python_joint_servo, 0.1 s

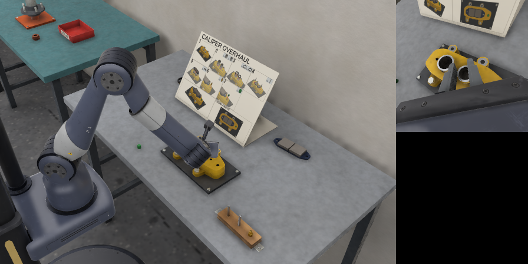R joints 42 38 100 68 61 48, 495 -147 90, 60 55 -58, 68 -73 1, 23. Torso joints 493. Base. Camera -194 -954 1043, 49 59 -64, 77 -63 0
arm.servo_j([0.730, 0.672, 1.744, 1.183, 1.061, 0.843])
arm.gripper.move(0.023)
torso.move(0.493)
base.move(0.000, 0.000, 0.000)

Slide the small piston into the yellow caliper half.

arm.servo_j([0.606, 0.588, 1.790, 1.213, 0.967, 0.914])
arm.gripper.move(0.063)
